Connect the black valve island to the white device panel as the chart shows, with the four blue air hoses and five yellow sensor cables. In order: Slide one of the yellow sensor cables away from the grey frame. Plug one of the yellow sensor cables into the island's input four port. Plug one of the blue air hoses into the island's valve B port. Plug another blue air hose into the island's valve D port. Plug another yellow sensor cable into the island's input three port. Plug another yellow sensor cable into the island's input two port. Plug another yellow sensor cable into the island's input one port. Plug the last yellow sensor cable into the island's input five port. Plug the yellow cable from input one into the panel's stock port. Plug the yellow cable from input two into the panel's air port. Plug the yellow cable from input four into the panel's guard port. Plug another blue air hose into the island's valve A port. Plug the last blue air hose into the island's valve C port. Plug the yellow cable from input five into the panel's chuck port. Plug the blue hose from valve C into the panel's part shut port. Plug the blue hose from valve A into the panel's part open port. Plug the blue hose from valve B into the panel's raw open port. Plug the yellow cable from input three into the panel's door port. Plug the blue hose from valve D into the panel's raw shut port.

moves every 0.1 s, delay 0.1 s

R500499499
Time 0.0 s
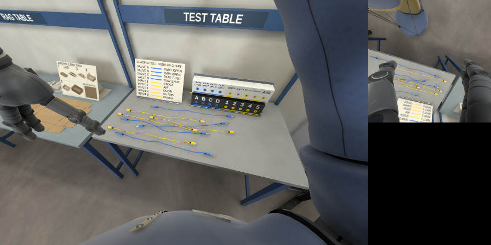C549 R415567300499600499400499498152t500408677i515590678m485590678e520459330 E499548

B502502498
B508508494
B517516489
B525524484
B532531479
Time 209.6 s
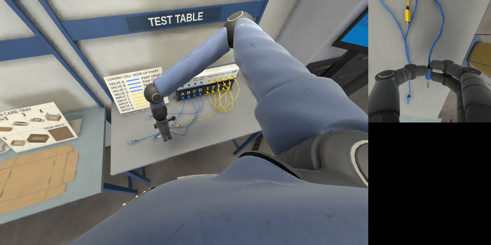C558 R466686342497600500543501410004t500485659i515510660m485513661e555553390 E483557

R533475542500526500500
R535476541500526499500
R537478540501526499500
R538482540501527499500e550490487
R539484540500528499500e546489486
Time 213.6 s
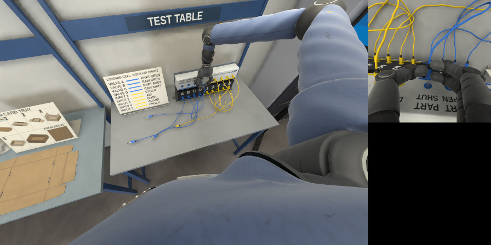C558 R537668439502600500405502469004t500485659i515510660m485513661e613542375 E483557

R496498509
R495498510
R496498509
R496497511
R495498512
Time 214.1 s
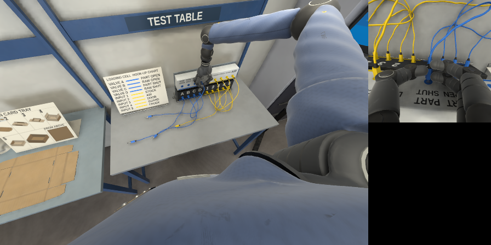C558 R536668444502600500405502469003t500485659i515510660m485513661e610542378 E483557

R495498511
R496498508t500522484i500482488m500479488
hold
R498498505e493497503
R498498503e495496502
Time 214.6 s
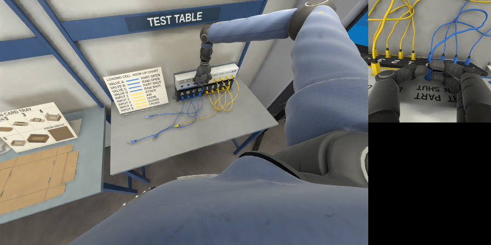C558 R535668447502600501405502468003t500485659i515510661m485513661e608543379 E483557

R499498501e498500501
R499498500
hold
hold
R499498498
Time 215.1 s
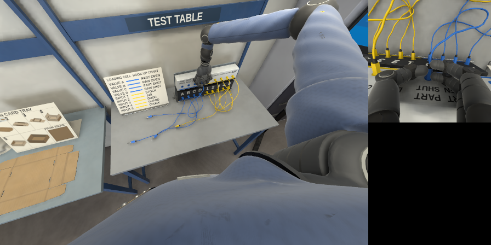C558 R536669445502600501405502468003t500485659i515510661m485513661e609542378 E483557

R499498496500501499500t500515490i500489492m500487492
Rt500501497i500503497m500500496
R500497496t500491499i500512499m500510499
R499496496499501499500t500489500i500514500m500511500
R499495497t500489501i500512501m500511501
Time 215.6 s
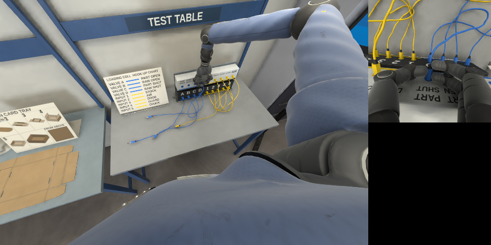C558 R536669444502600501405503469012t500482658i515516659m485517659e610542377 E483557

R499495499500500499500t500495501i500505501m500505501
R500493499t500499500m500501500
R500485497500500499500
R499476493
R491471486500499500500e498479499
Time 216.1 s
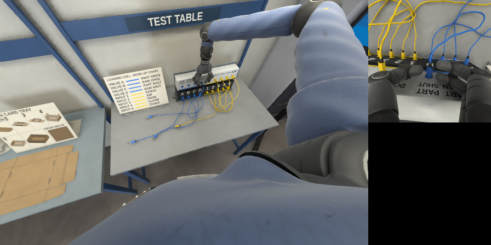C558 R536664443504600501405504469027t500475658i515524660m485524660e610540377 E483557

R481472477500497500500e493472500
R466483468500493499500e486482504
R455498462500489500500e481498508
R450506461499487500500e478504510
R451509462499486500500e474505511
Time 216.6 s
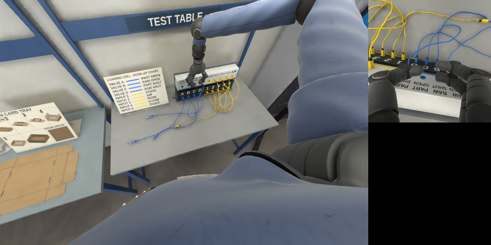C558 R520656429503600502410504457027t500475658i515524660m485524660e606530378 E483557

R451508461499484501500e471506511
R451507460500483501500e472504510
R452509460500482501500e469505510
R452511461499481501500e466507510
R453513462499481501500e464510510
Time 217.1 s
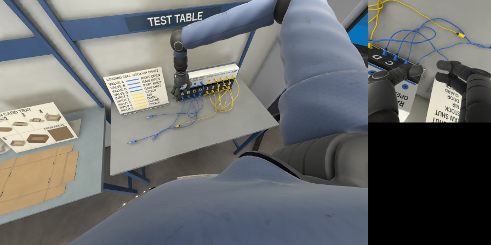C558 R493661408502600503428504431027t500475658i515524660m485524660e589531384 E483557

R453515462500481501500e465519510
R454517462500480501500
R456519461499480501500
R456519462499480501500
R455518462500480501500e458514504
